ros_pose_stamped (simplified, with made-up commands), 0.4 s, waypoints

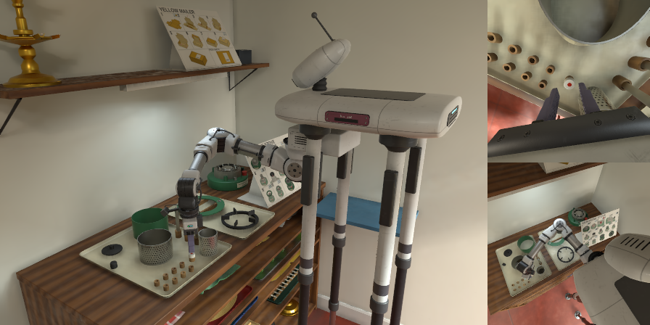R 442 419 926, 0 1 -100, 73 -68 0, 38. Base. Camera -401 1225 1613, 57 -76 -31, -80 -59 -2
pose: {position: {x: 0.4424, y: 0.4186, z: 0.9259}, orientation: {x: -0.917, y: -0.399, z: -0.002, w: 0.003}}
gripper: {position: 0.0380}
base: {forward: 0.0000, left: 0.0000, turn_left: 0.000}

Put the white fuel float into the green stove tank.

pose: {position: {x: 0.4428, y: 0.4168, z: 0.8938}, orientation: {x: -0.917, y: -0.399, z: -0.001, w: 0.000}}
base: {forward: -0.0002, left: 0.0001, turn_left: 0.000}
